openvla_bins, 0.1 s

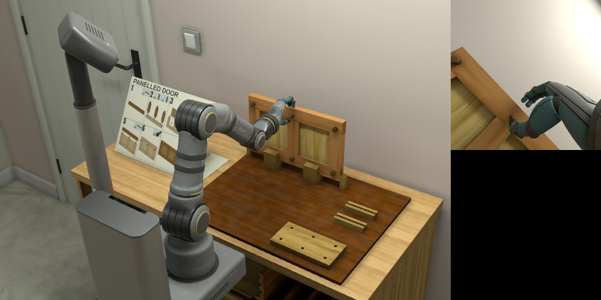R 197 -115 2037, 52 13 84, 30 -95 -4, 42, tips 13 12 104, 20 67 105, 5 67 105. Base. Camera 1269, -6 -84 -54

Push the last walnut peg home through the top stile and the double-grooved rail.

129 126 128 117 125 136 150 128 127 128 128 129 128 128 129 128 128 128 128
